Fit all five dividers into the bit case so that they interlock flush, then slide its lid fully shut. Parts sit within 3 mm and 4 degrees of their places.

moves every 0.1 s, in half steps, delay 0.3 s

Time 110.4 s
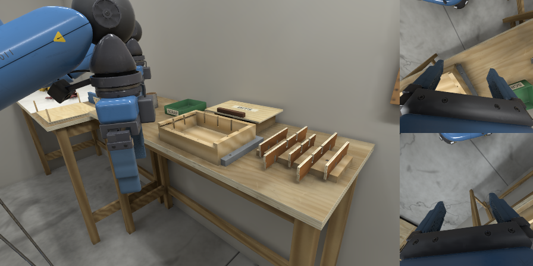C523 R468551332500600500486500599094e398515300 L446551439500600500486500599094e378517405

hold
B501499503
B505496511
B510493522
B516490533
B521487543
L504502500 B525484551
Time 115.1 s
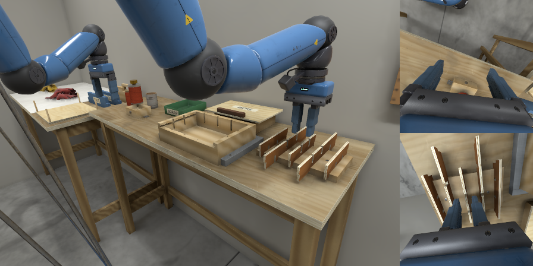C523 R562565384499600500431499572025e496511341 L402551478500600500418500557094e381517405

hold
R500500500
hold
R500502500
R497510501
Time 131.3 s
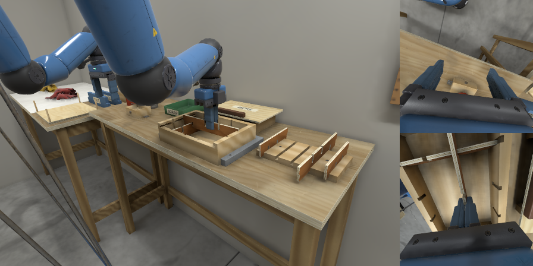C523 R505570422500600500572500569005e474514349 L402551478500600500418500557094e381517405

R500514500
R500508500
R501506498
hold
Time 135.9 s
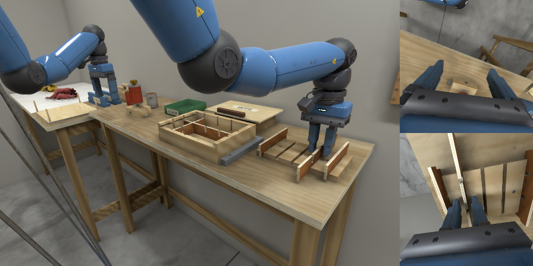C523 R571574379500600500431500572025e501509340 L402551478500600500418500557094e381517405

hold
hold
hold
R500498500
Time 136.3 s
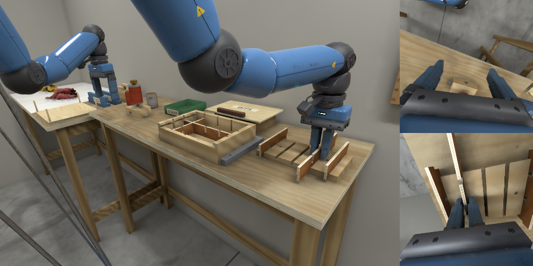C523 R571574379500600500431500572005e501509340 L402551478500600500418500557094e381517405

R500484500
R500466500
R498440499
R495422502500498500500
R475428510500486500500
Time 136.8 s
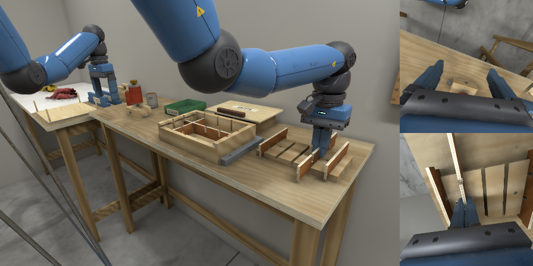C523 R571572379500600500431500572005e501509340 L402551478500600500418500557094e381517405

R451446523500472500500
R421472539499454502500
R398490550499442502500
R386498555500434500500
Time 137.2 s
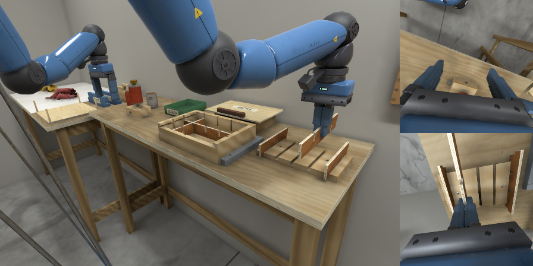C523 R565556382501600500423500564005e498510340 L402551478500600500418500557094e381517405

R381500557500432500500
R379500556499432502500
R381500557501432503500
R382502558501430503500
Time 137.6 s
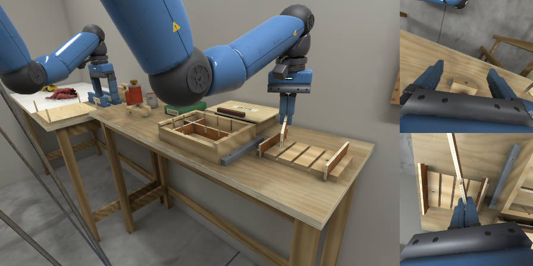C523 R545555392501600500404501527005e485515340 L402551478500600500418500557094e381517405

R382502558502430501500
R383500556500432500500
R387500554499436502500
R406504545501448503500
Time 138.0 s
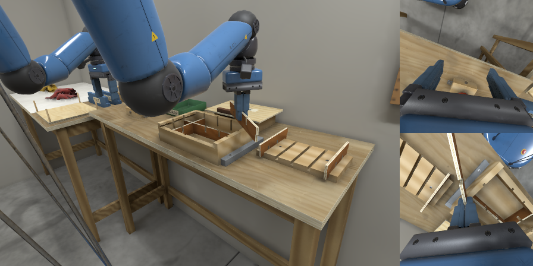C523 R519555404500600500403500475005e475517340 L402551478500600500418500557094e381517405

R431510535502460501500
R461514521502476501500
R483516507499490502500
R495514502
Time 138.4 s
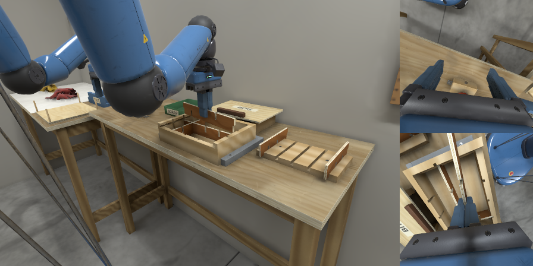C523 R496555415500600500423500437005e470517342 L402551478500600500418500557094e381517405

R499506502
hold
R500500500
hold
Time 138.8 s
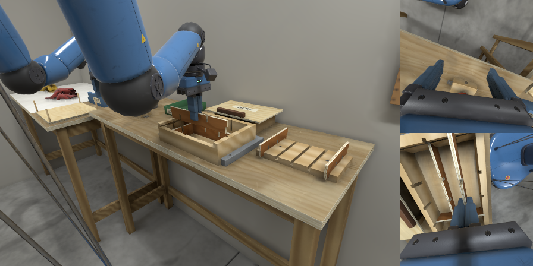C523 R493559417500600499428499431005e470517343 L402551478500600500418500557094e381517405

hold
R501502498
R501506498
R500512500
R500518500
R498520499
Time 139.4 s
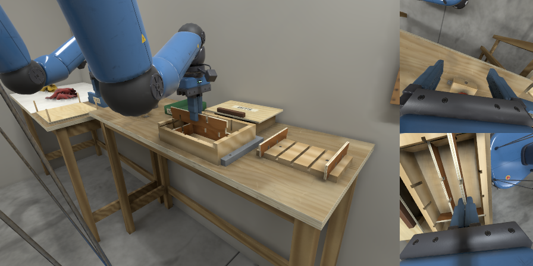C523 R493559417500600499428499431005e470517342 L402551478500600500418500557094e381517405

R498518499
R500518500
R500520500
R500522500
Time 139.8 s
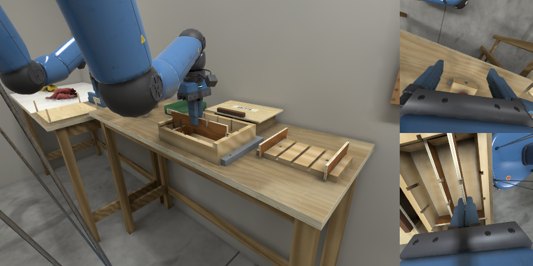C523 R492563417500600499428499431005e469517342 L402551478500600500418500557094e381517405

R500524500
R501522498
R501522498
R500522500503500499500
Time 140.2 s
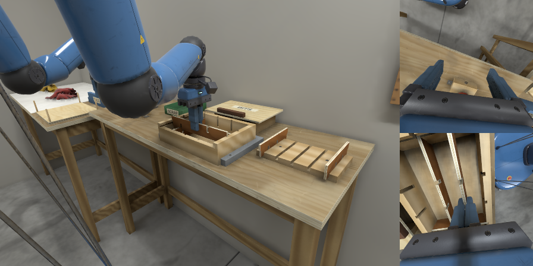C523 R492568417500600499428499431005e469517341 L402551478500600500418500557094e381517405

R500520500
R498514499
R500508500
R500504500
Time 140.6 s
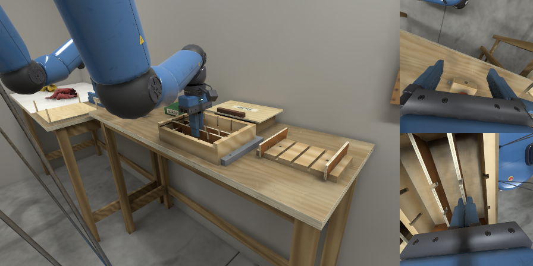C523 R493573417500600500428500431005e469517340 L402551478500600500418500557094e381517405

hold
hold
R500504500499500502520
hold
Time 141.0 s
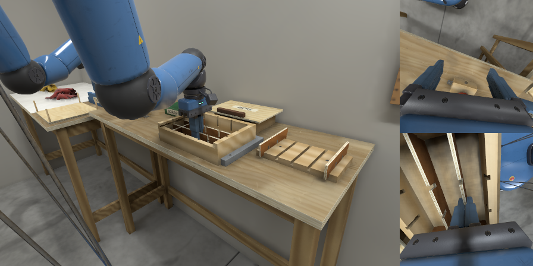C523 R493574417500600500428501431005e469517340 L402551478500600500418500557094e381517405

hold
hold
R500500500
hold
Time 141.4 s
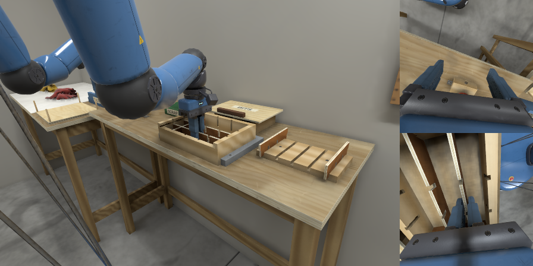C523 R493575417500600500428500431025e469517341 L402551478500600500418500557094e381517405

R498496499
R500482500
R501466498
R504446497500502500500
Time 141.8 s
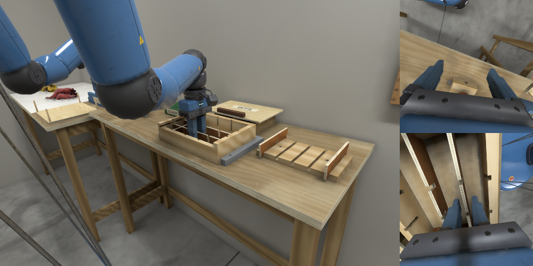C523 R492575417500600500428500431025e469517341 L402551478500600500418500557094e381517405

R511432496500510500500
R537446489500530500500
R566470479500554500500
R592488472498576499500
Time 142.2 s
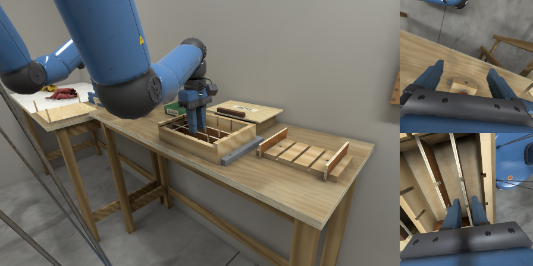C523 R495562416500600501424500435025e469517341 L402551478500600500418500557094e381517405

R608496466498588499500
R613500464500594500500
R614500462500596500500
R613500464500594500500
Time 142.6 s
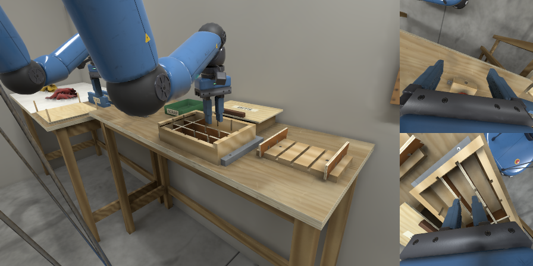C523 R515560410500600500401500489025e475516342 L402551478500600500418500557094e381517405

R608502466498588499500
R587506472499574497500
R566512479501556498500
R537522487501532498500
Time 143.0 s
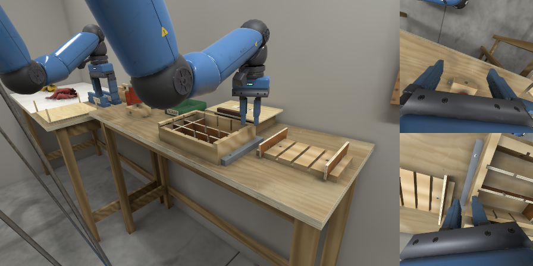C523 R537560403499600500413499549025e485514344 L402551478500600500418500557094e381517405

R515526496498512499500
R503520499498504499500
R500510500
hold
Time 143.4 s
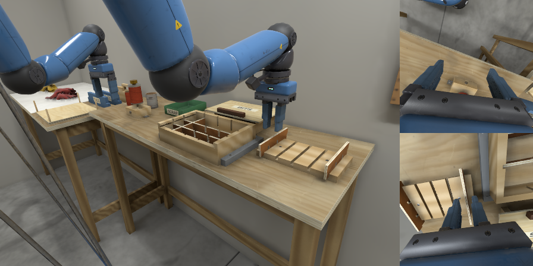C523 R547564399500600500430500572025e489512345 L402551478500600500418500557094e381517405

hold
hold
R498512499
R498524499
R500532500
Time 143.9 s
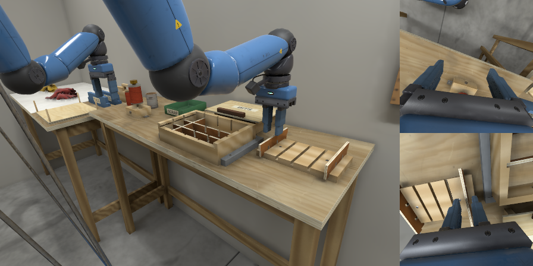C523 R547566399500600500431500572025e489512345 L402551478500600500418500557094e381517405

R500534500
R500526500
R500516500502498501475
hold
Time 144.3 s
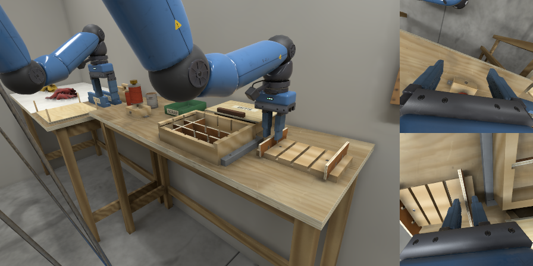C523 R547571399500600499431500572025e489512344 L402551478500600500418500557094e381517405

hold
hold
hold
R500500500
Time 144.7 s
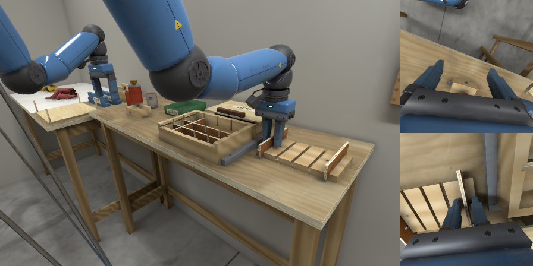C523 R547575400499600500430499572024e489512344 L402551478500600500418500557094e381517405

hold
hold
R500498500
R500484500
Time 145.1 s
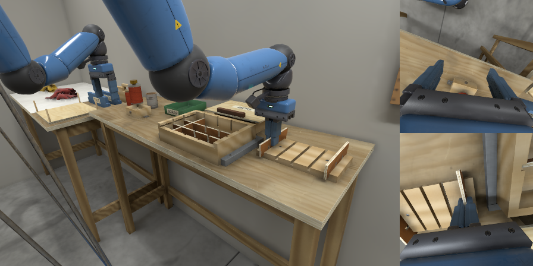C523 R547575400500600500430500572005e489512344 L402551478500600500418500557094e381517405

R500466500
R498440499
R493422501
R475428510
R452446521
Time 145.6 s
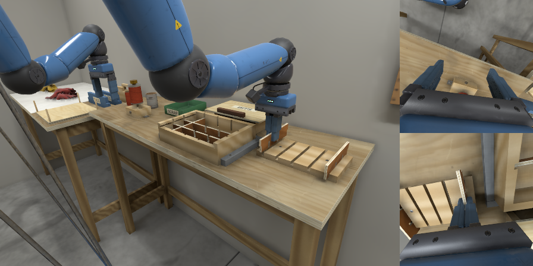C523 R547567400500600500430499572005e489512344 L402551478500600500418500557094e381517405

R421470535498500499500
R398490546
R386498551
R383500552
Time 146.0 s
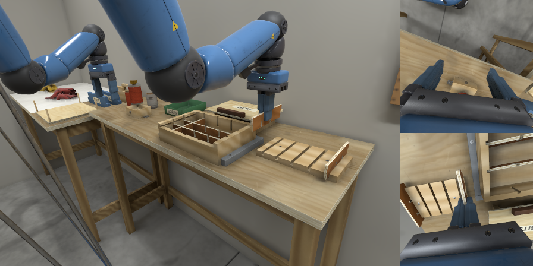C523 R536555404500600500430500572005e485513345 L402551478500600500418500557094e381517405

R384500550
R389502548
R409506540
R431510531
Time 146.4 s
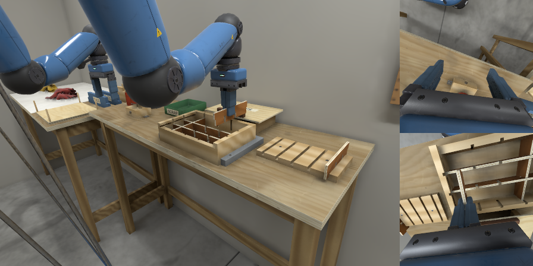C523 R508555417501600499430501572005e476515346 L402551478500600500418500557094e381517405

R460514518
R485516508
R496512503
R500506500
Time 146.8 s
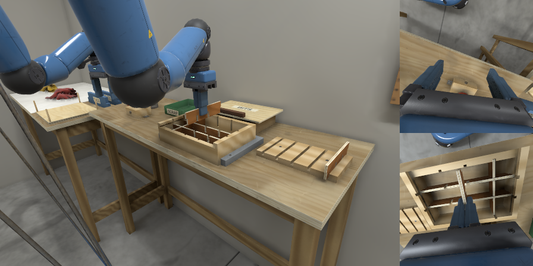C523 R495557423500600500430501572005e471515348 L402551478500600500418500557094e381517405

R500502500
hold
hold
R500502500500502500500
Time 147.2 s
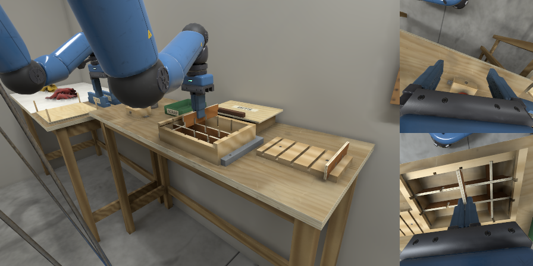C523 R495559423500600500430500572005e471515348 L402551478500600500418500557094e381517405

R500506500
R501512498
R499518497
R500520500
R500518500
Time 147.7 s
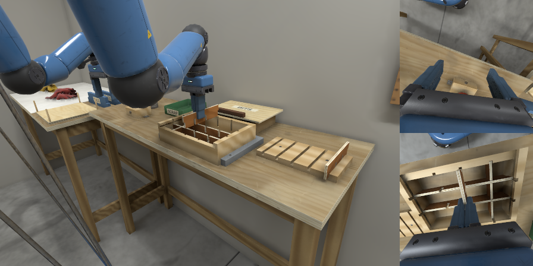C523 R495560423500600500431500572005e471515348 L402551478500600500418500557094e381517405

R500518500
R500520500
R500522500
R500524500
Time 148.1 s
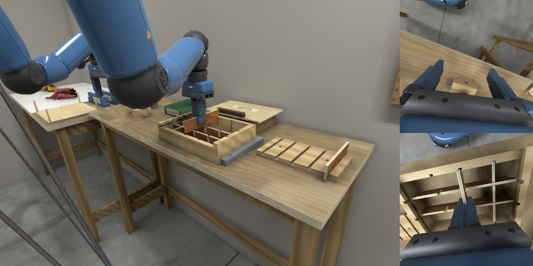C523 R495564423500600500431500572005e471515347 L402551478500600500418500557094e381517405

R500524500
R500522500
R498520499
R498520499
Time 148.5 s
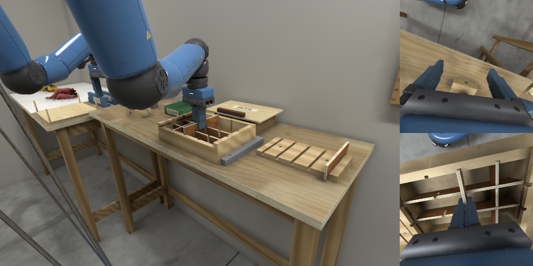C523 R495569423500600500431500572005e471515347 L402551478500600500418500557094e381517405

R500516500
R500508500
R499504497
hold
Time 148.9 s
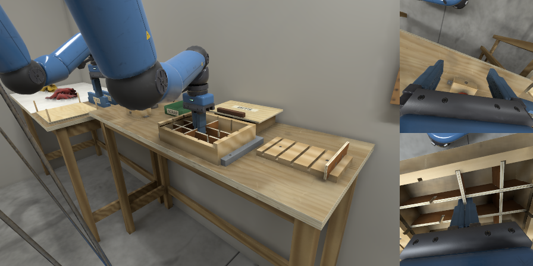C523 R495574423500600500431500572005e471516347 L402551478500600500418500557094e381517405

hold
R500504500500500500520
hold
hold
hold
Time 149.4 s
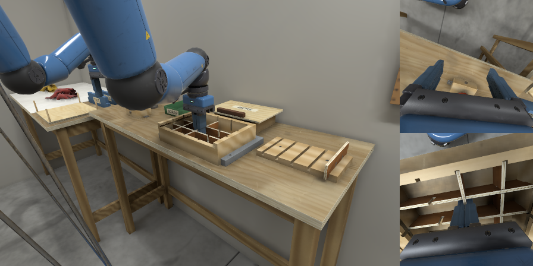C523 R495574423500600500431500572005e471516347 L402551478500600500418500557094e381517405

hold
hold
R499496497
R499482497
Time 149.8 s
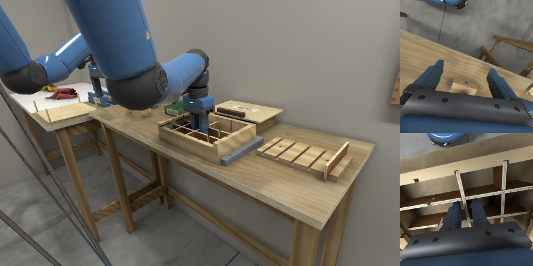C523 R495575423500600500431500572025e471516346 L402551478500600500418500557094e381517405

R501466498
R504446497
R510434494
R531446477
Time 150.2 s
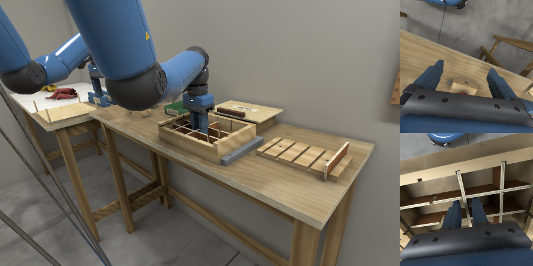C523 R495570422500600500431500572025e471516346 L402551478500600500418500557094e381517405

R553470459
R575488443
R589496432
R593500428
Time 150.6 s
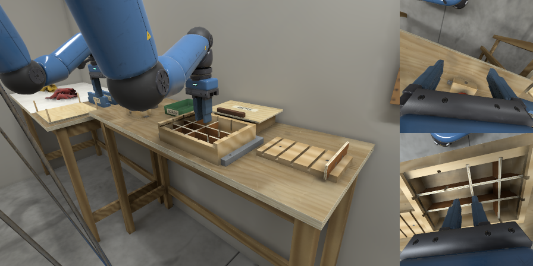C523 R504560416500600500431500572025e472516344 L402551478500600500418500557094e381517405

R595502429
R595500429
R595500429
R595500429
